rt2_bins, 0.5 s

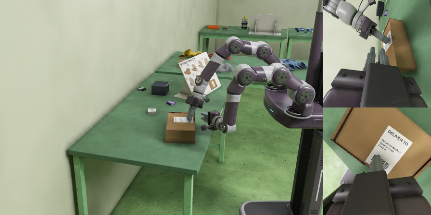R 572 -105 96, 32 29 -90, 68 -73 0, 0. L 503 14 158, 43 -89 -13, -4 13 -99, 14. Base. Camera 751 1855 965, -1 -93 -38, -100 1 0

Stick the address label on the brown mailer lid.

0 116 117 199 128 128 128 174 128 128 128 128 128 128 217 128 128 128
